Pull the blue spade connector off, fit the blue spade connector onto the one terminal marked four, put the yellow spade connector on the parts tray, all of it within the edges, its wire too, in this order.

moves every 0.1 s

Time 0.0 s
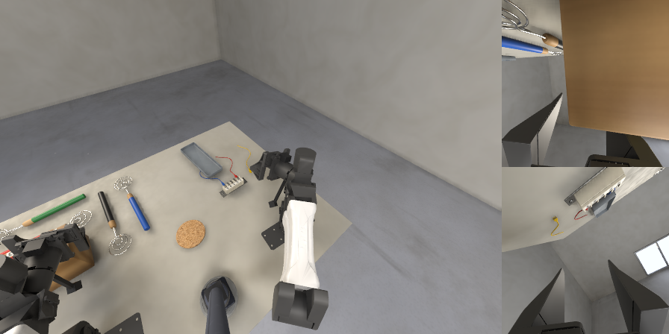C549 R508631363437522575424462447075 L368630298456519588410481460075

R500500500500500500460
R495497500497498499460
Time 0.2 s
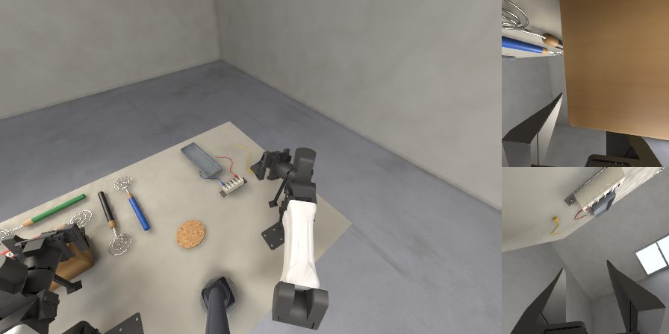C549 R508631363437522575424462447060 L368630298456519588410481460075

R487494499491495499460
R476491498484490495468
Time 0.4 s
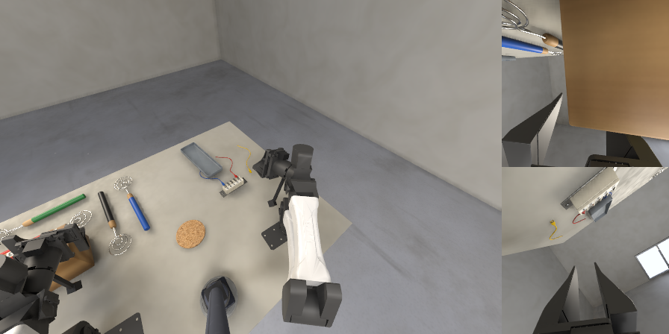C549 R505630362434528570426459447020 L368630298456519588410481460075

R466491497477487489500
R459503497474486481500
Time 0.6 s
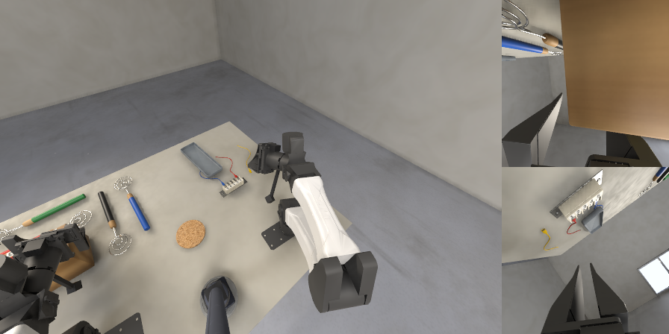C549 R498628362431543558427457446017 L368630298456519588410481460075

R458519497475487475500
R458533496479488469500
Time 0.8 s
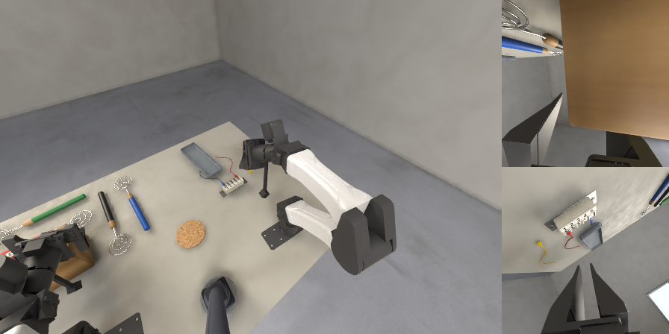C549 R489633362436562545425461446017 L368630298456519588410481460075

R457536495484488465500
R459533495490490464500
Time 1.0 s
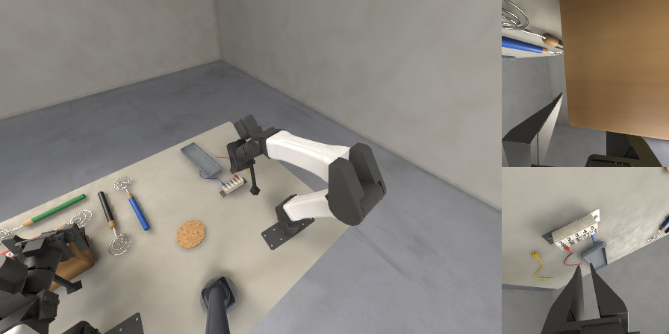C549 R481639361449579535422474443017 L368630298456519588410481460075

R463527496495491466500
R472520496499493473500
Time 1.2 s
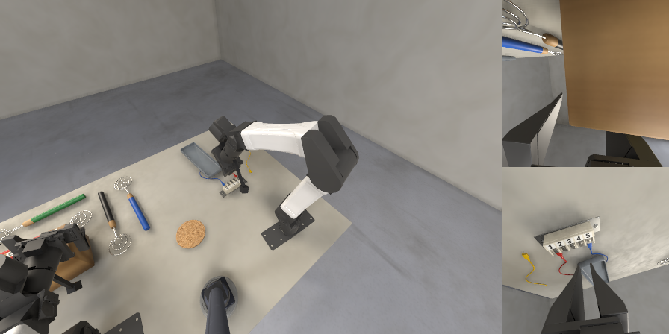C549 R474644361465588531421490439017 L368630298456519588410481460075

R480514496500494481500
R490509497500497489500
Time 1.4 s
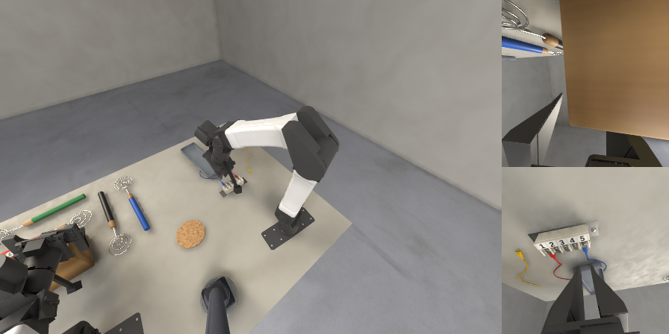C549 R471646360473591530423498436017 L368630298456519588411481460075

R495504499
hold
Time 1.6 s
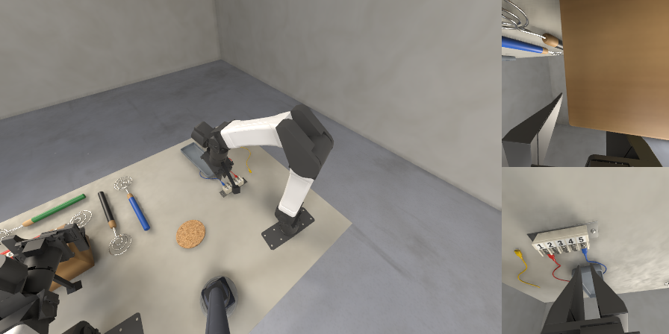C549 R471647360475592530423500436017 L368630298456519588410481460075

R499500500500500499500
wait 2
R498509504500503500500
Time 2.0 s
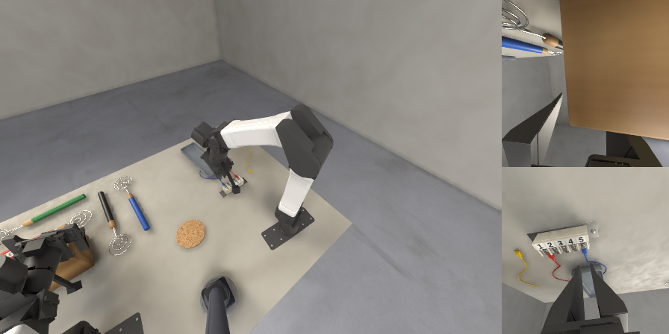C549 R471647360475592530423500436017 L368630298456519588410481460075

R497518507500504501500
R496522503
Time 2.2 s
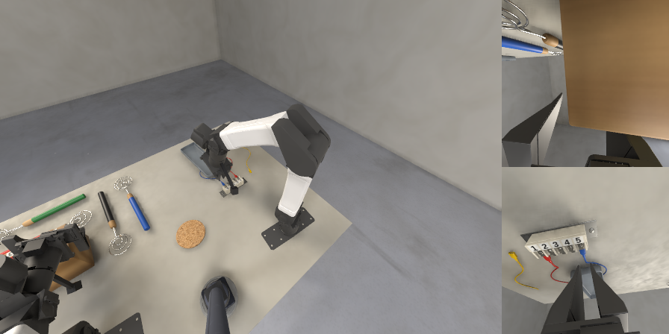C549 R469650361474591531422499438017 L368630298456519588410481460075

R500521498500501500500
R502514496501500500500
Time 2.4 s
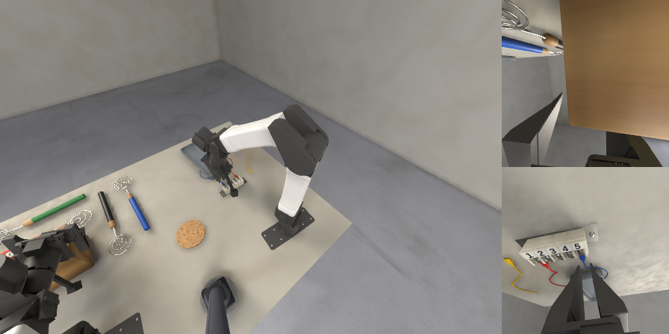C549 R469653361474591531422499438017 L368630298456519588410481460075

R503508497501500501500
R503504496
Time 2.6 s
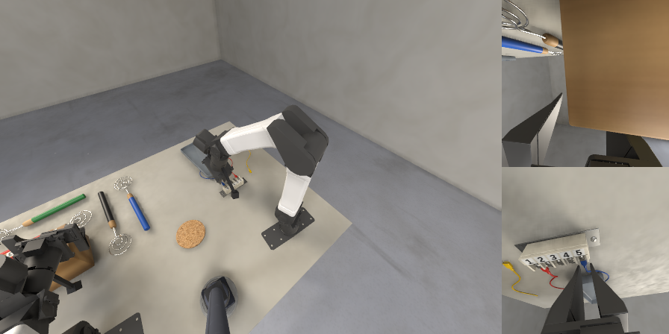C549 R470655360474591531422499438017 L368630298456519588411481460075

R503501495
R502498496
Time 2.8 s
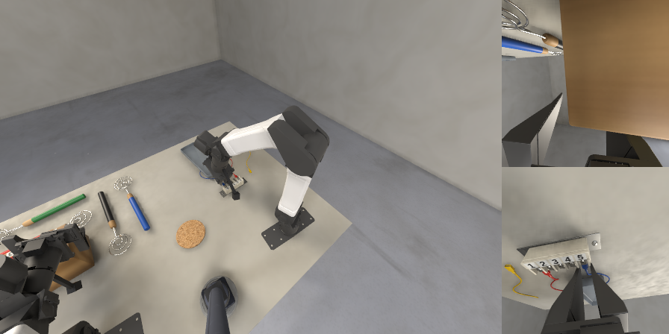C549 R471655359474591531422499438017 L368630298456519588410481460075

R501497497
hold
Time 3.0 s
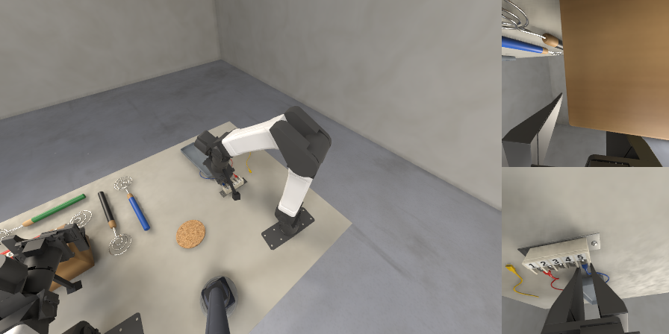C549 R471655359473591531422499438017 L368630298456519588410481460075

hold
R500500499
hold
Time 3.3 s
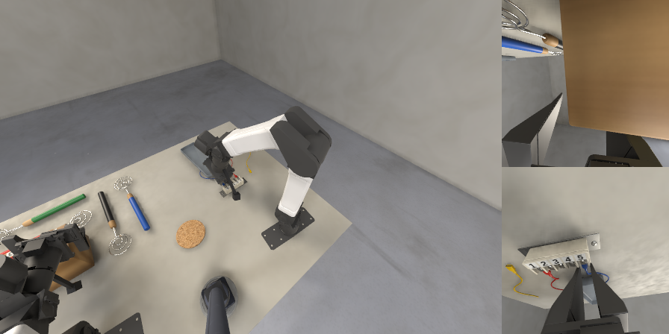C549 R471655359473591531422499438017 L368630298456519588410481460075

hold
hold
R500503499501501500500
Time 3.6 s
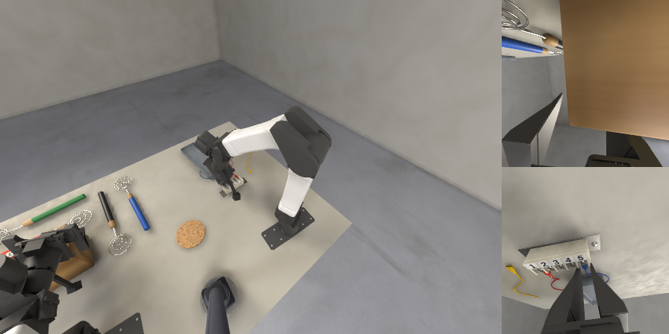C549 R471655359474591531422499438017 L368630298456519588410481460075

R501506498500501499500
R501506498
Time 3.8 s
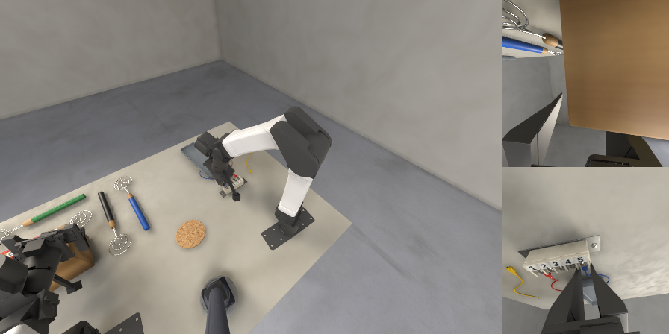C549 R471655359474591531422499438017 L368630298456519588410481460075

hold
R501505499500500499483
R501505499
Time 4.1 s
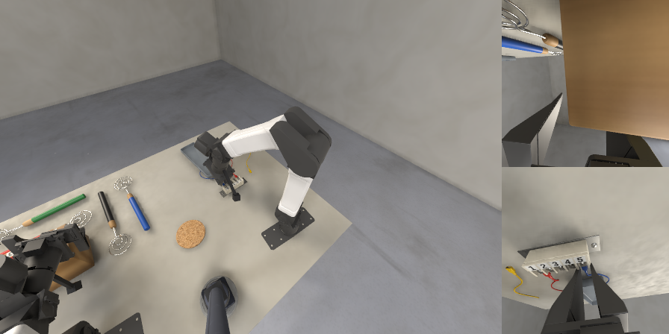C549 R471655359474591531422499438015 L368630298456519588411481460075

hold
hold
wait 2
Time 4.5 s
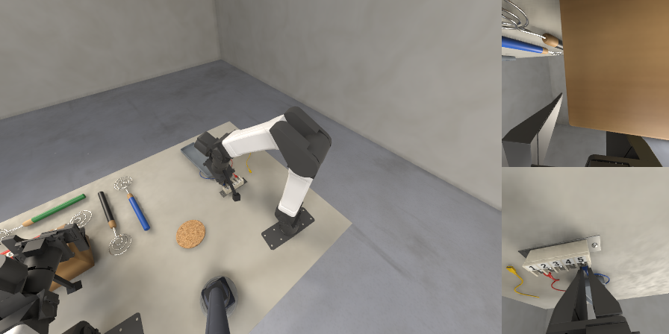C549 R471655359474591532422499438009 L368630298456519588410481460075

R477488515508496508500
R457470533517495518500
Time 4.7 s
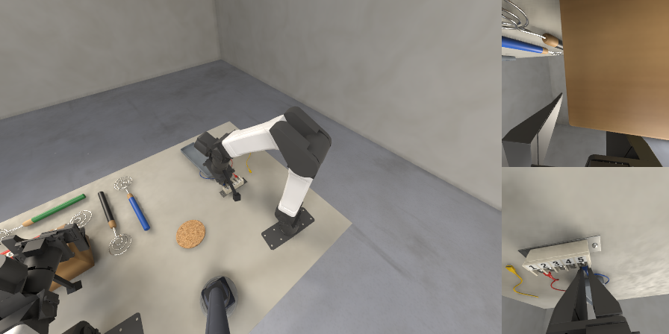C549 R471655359473591532423500436009 L368630298456519588410481460075

R444451556524508530500
R433435574529521540500
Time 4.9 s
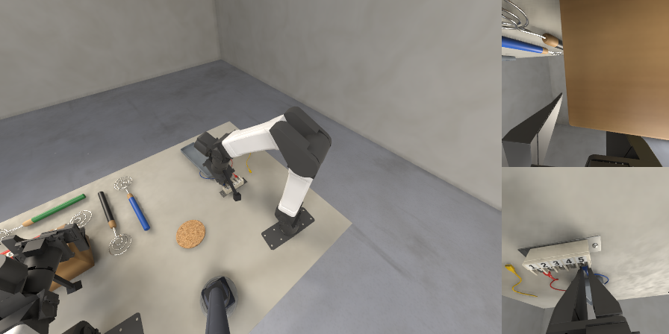C549 R471655360474591533421499439009 L368630298456519588410481460075

R425430570532509539500
R419429565536492535500
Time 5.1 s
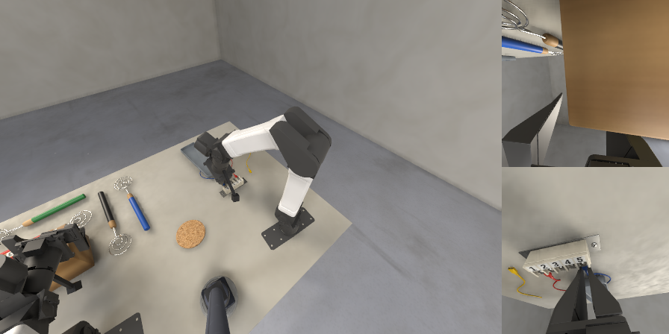C549 R470655360474590534421500439009 L368630298456519588410481460075

R422427571535503538500
R427426578531521544500
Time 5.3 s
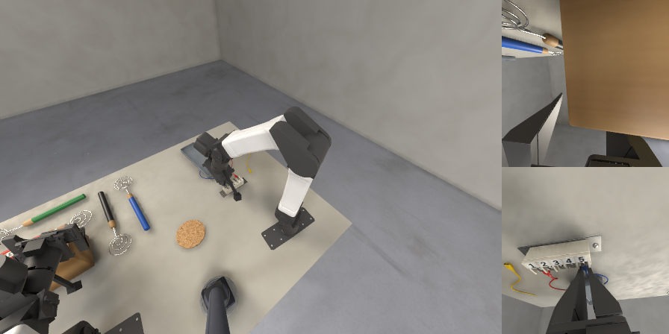C549 R470655360474590534422500438009 L368630298456519588410481460075

R423428572532511541500
R418429564535492536500
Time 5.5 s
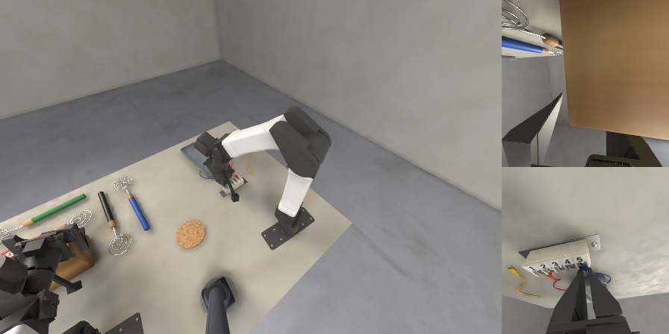C549 R470655360474590534421500439009 L368630298456519588411481460075

R422428571534502538500
R430430575529522542500
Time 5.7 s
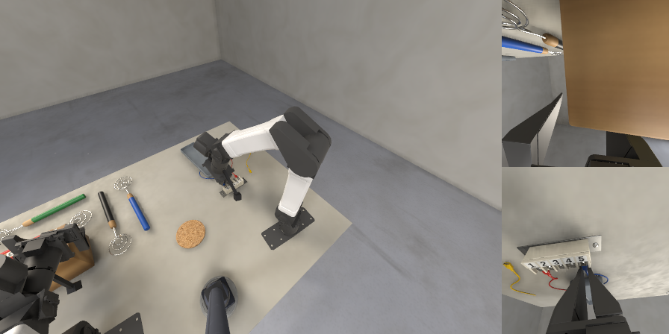C549 R470655360473590534422500438009 L368630298456519588410481460075

R442448558522517533500
R454466539518501521500
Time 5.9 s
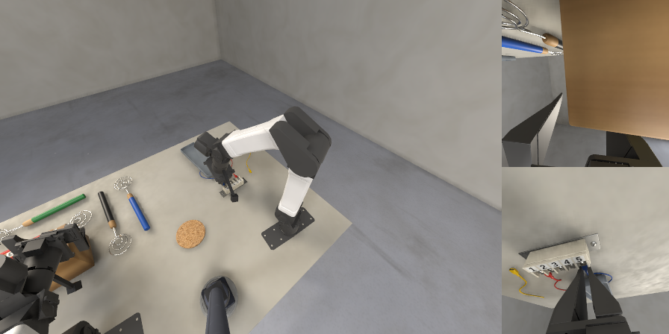C549 R471655360475590535418499443009 L368630298456519588411481460075

R456470535517495518500
R456470535
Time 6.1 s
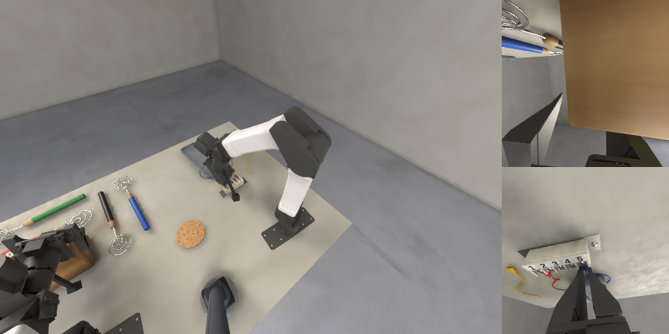C549 R471655360474591533420499439009 L368630298456519588410481460075

hold
hold
R437450551525497527500
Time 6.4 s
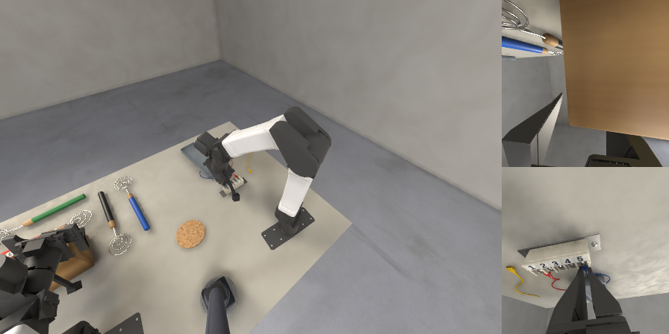C549 R471655360474591533421499439009 L368630298456519588410481460075

R422432564533496535500
R423428573533510540500
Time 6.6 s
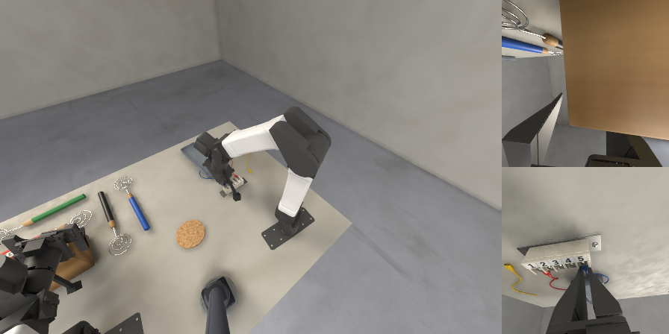C549 R470655360473590533424501435009 L368630298456519588410481460075

R427427578531522543500
R423428570532509540500
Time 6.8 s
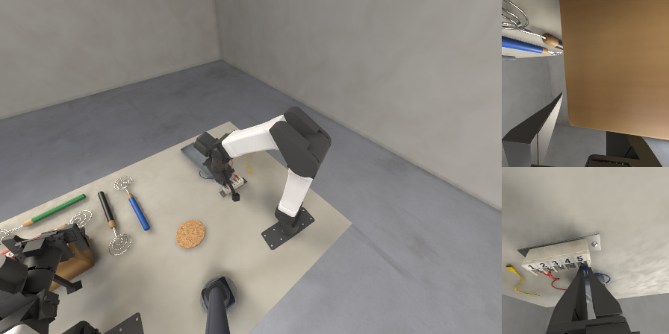C549 R470655361474590535419499442009 L368630298456519588411481460075

R420430562534490535500
R430438562530501534500
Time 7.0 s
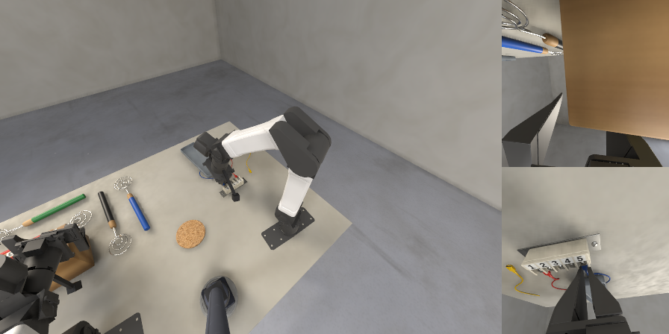C549 R470655360473590534423501436009 L368630298456519588410481460075

R441445562524519535500
R439447555524509532500
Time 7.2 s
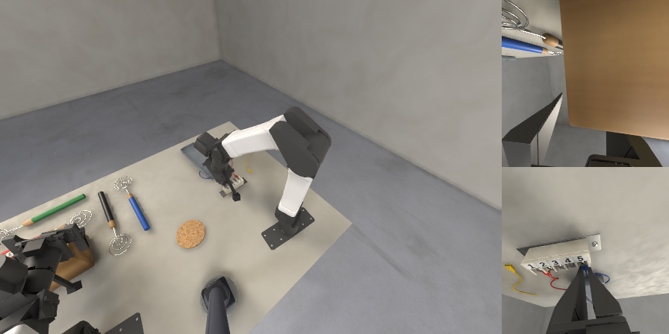C549 R470655361474590535419499441009 L368630298456519588411481460075

R436450547526490527500
R446456546523499525500
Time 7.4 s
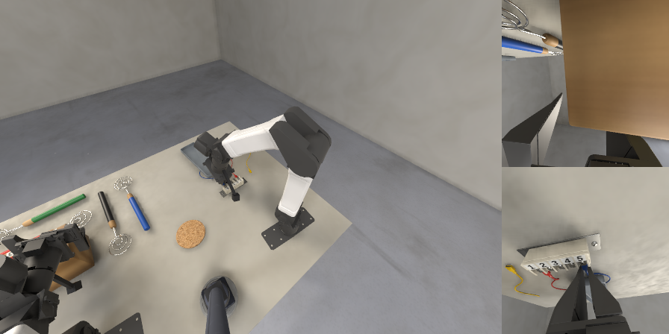C549 R470655360473590533423500436009 L368630298456519588410481460075

R456462547518517525500
R455465539517507523500
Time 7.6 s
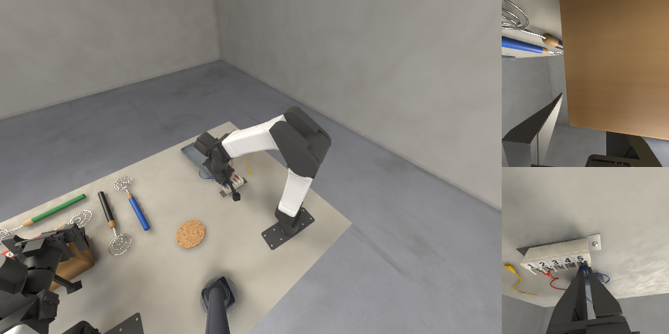C549 R470655360474590534420500441009 L368630298456519588411481460075

R451466533518489519500
R454465539518499521500
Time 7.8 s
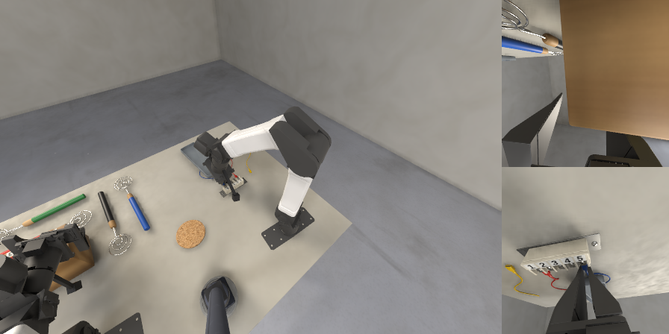C549 R470655360473590533423500436009 L368630298456519588410481460075

R458464546517517525500
R455465540517507523500
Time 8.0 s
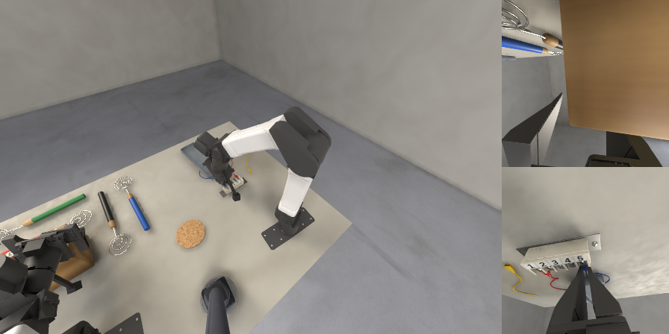C549 R470655360474590534419499441009 L368630298456519588410481460075

R451466532519489519500
R454465539519499521500
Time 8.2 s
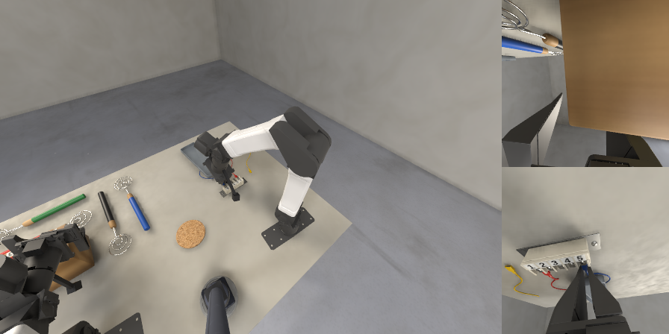C549 R470655360473590533423500436009 L368630298456519588410481460075

R458464546517517524500
R455465539517507523500
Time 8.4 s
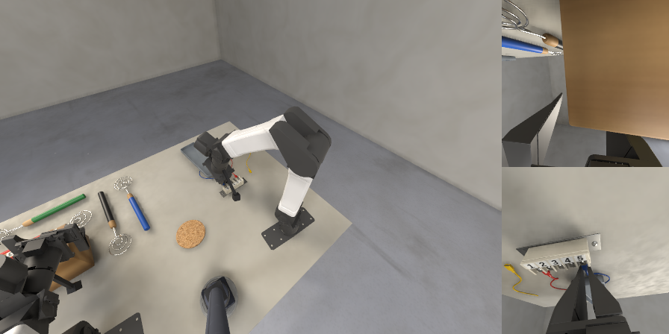C549 R470655360474590534419499441009 L368630298456519588410481460075

R451466532518489519500
R454465538518498521500
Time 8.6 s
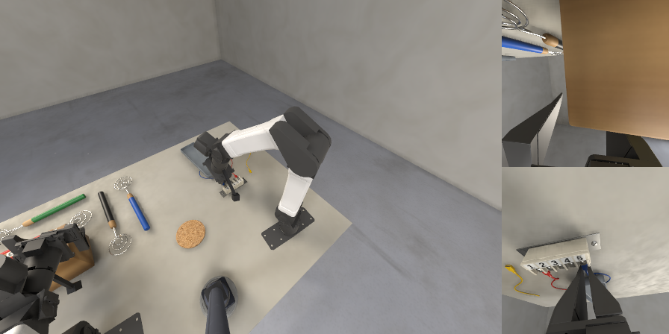C549 R470655360473590533423500436009 L368630298456519588410481460075

R459465546517517524500
R455465539517507523500
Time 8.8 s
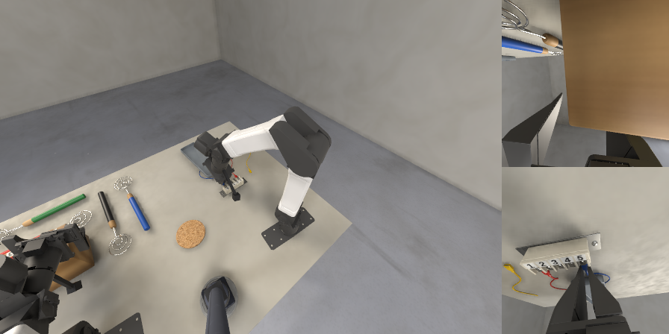C549 R470655361474590535419499441009 L368630298456519588410481460075

R452466533518489519500
R455465539518499521500
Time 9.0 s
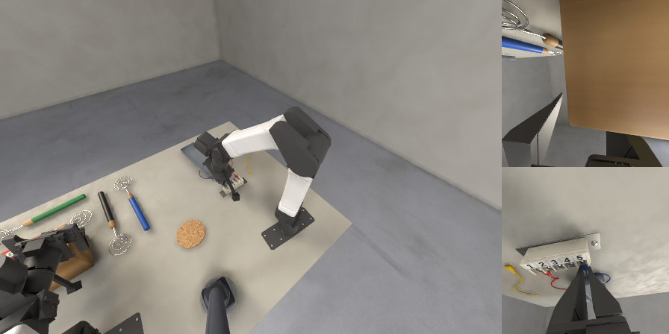C549 R470655360472590533423500436009 L368630298456519588410481460075

R460465546516519524500
R461467541515516522500
